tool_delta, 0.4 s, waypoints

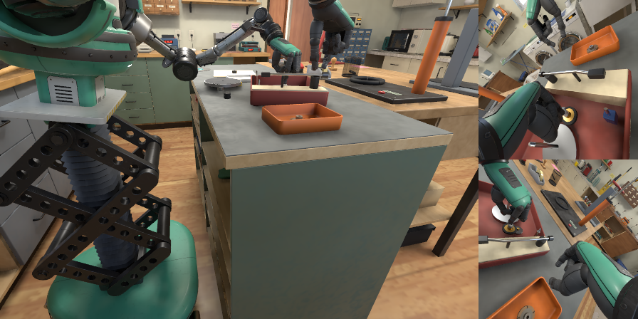R 202 63 632, -1 100 0, 75 0 67, 14, tips 15 26 124, 15 67 125, 7 43 74, -10 41 66, -22 39 59. L 157 136 826, 8 99 -9, -67 12 73, 0, tips 21 -44 80, 18 -46 124, 6 -43 75, -10 -40 66, -23 -39 60. Base. Camera 1057, 1 47 88, 100 -1 0

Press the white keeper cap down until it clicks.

R499503501500500500499t500500500i500500500m500500500r500500500l500500500 L499501491497501500500t500499500i499494502m500500500r500500500l500501501 B500500500
